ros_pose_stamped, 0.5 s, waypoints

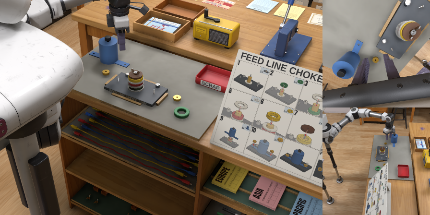R 784 199 147, 1 0 -100, -67 -75 -1, 34. Base. Camera -223 -704 929, 64 46 -62, 59 -80 2
pose: {position: {x: 0.7838, y: 0.1989, z: 0.1474}, orientation: {x: -0.934, y: 0.356, z: -0.006, w: 0.004}}
gripper: {position: 0.0340}
base: {forward: 0.0000, left: 0.0000, turn_left: 0.000}

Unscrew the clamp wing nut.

pose: {position: {x: 0.7412, y: 0.1034, z: 0.1375}, orientation: {x: -0.760, y: 0.650, z: -0.003, w: 0.000}}
base: {forward: 0.0001, left: 0.0000, turn_left: 0.000}
